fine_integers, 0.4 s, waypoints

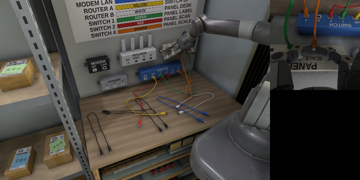R 732 -397 226, 57 -9 -82, 22 98 4, 7, tips 0 -19 158, 30 125 157, 0 11 159, -30 126 155. Base. Camera 2 438 711, 68 -44 -59, -56 -82 -4
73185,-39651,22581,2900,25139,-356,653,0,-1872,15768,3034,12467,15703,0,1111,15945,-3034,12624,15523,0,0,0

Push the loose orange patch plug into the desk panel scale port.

73179,-39590,22581,2898,25143,-350,1179,0,-2184,15771,3034,12567,15703,0,1414,15972,-3034,12675,15483,-3,0,-12
